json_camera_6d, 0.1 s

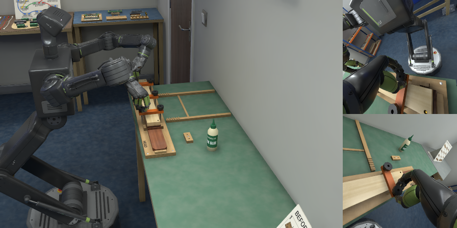R -140 -26 1728, 0 88 47, 78 30 -55, 21, tips 11 28 123, 24 66 125, 6 63 123, -10 43 56, -22 42 51. L -200 -178 2006, 0 88 48, 67 -36 65, 23, tips 17 -27 124, 24 -65 125, 6 -65 125, -10 -43 56, -22 -42 51. Base. Camera 916, 0 -87 -48
{"right": {"position": [-0.140, -0.026, 1.728], "rotation": [0.631, -0.365, 0.685, 0.776, 0.302, -0.554], "gripper": 0.021, "thumb": [0.011, 0.028, 0.123], "index": [0.024, 0.066, 0.125], "middle": [0.006, 0.063, 0.123], "ring": [-0.010, 0.043, 0.056], "little": [-0.022, 0.042, 0.051]}, "left": {"position": [-0.200, -0.178, 2.006], "rotation": [-0.740, -0.321, 0.591, 0.672, -0.359, 0.647], "gripper": 0.023, "thumb": [0.017, -0.027, 0.124], "index": [0.024, -0.065, 0.125], "middle": [0.006, -0.065, 0.125], "ring": [-0.010, -0.043, 0.056], "little": [-0.022, -0.042, 0.051]}, "base": [0.000, 0.000, 0.000]}

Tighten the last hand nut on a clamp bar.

{"right": {"position": [-0.138, -0.027, 1.728], "rotation": [0.638, -0.365, 0.678, 0.770, 0.305, -0.560], "gripper": 0.006, "thumb": [0.027, 0.055, 0.113], "index": [0.021, 0.051, 0.120], "middle": [0.005, 0.057, 0.121], "ring": [-0.010, 0.043, 0.056], "little": [-0.021, 0.042, 0.051]}, "left": {"position": [-0.200, -0.179, 2.006], "rotation": [-0.679, -0.350, 0.646, 0.734, -0.336, 0.589], "gripper": 0.008, "thumb": [0.011, -0.056, 0.113], "index": [0.021, -0.051, 0.121], "middle": [0.006, -0.052, 0.120], "ring": [-0.011, -0.042, 0.056], "little": [-0.021, -0.042, 0.051]}, "base": [0.000, 0.000, 0.000]}
